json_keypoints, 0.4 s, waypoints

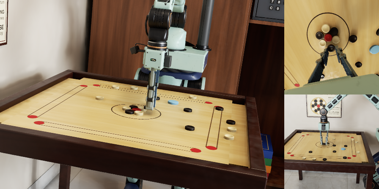R 582 36 40, 1 1 -100, -100 0 -1, 29. Base. Camera 1981 273 428, -95 -18 -25, -22 97 11
{"arm": {"points": [581.1, 34.8, 160.1, 606.2, 35.8, 40.2, 557.5, 35.7, 39.9]}, "base": [0.0, 0.0, 0.000]}

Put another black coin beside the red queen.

{"arm": {"points": [582.7, 37.4, 146.7, 604.9, 37.0, 26.7, 560.8, 36.9, 26.6]}, "base": [0.1, -0.1, 0.000]}
